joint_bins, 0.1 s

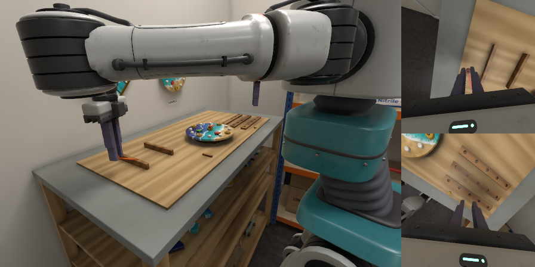R joints 94 61 -91 94 -88 93 -6, 482 -355 122, 0 0 -100, 63 -78 0, 24. L joints 87 60 -88 86 89 -89 -118, 501 385 80, 0 0 -100, 59 -81 0, 15. Torso joints 377. Base. Camera -54 564 334, 68 -65 -35, -70 -72 -2

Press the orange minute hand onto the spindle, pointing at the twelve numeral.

128 128 128 128 128 128 128 47 129 128 130 129 128 125 146 0 128 128 128 128
